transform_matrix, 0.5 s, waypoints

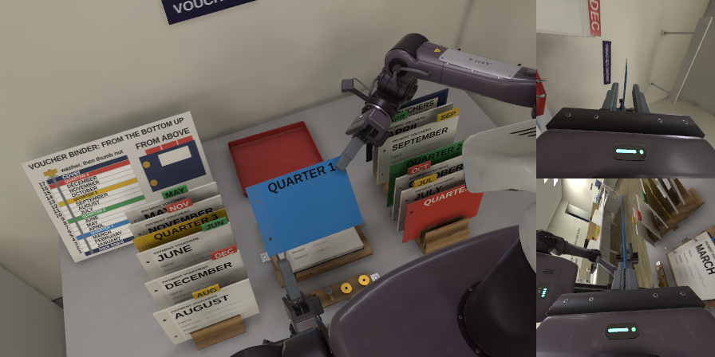R 482 -60 310, -47 82 -33, 58 0 -82, 1. L 352 119 218, 82 0 57, -57 0 82, 25. Base. Camera 6 198 1034, 56 -12 -82, -33 -94 -9
right matrix: 0.668 0.577 -0.470 0.482 0.576 0.000 0.818 -0.060 0.472 -0.817 -0.332 0.310; gripper: 0.001
left matrix: -0.005 -0.570 0.822 0.352 1.000 -0.002 0.005 0.119 -0.001 0.822 0.570 0.218; gripper: 0.025
base: 0.000 0.000 0.000

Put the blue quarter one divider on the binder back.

right matrix: 0.668 0.577 -0.471 0.482 0.575 0.001 0.818 -0.060 0.472 -0.817 -0.331 0.310; gripper: 0.000
left matrix: -0.001 -0.575 0.818 0.383 1.000 0.002 0.002 0.119 -0.002 0.818 0.575 0.239; gripper: 0.000
